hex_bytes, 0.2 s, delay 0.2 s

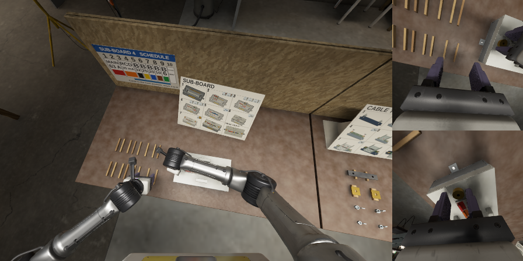R -86 781 114, 0 100 0, 39 0 92, 34. L -227 717 51, 4 91 40, 100 -1 -8, 56. Base. Head 0 69. Camera 891, 0 93 36, 100 0 0

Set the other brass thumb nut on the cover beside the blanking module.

6018007E57F78076468DB8268A686188778B6AEA31800800800800800
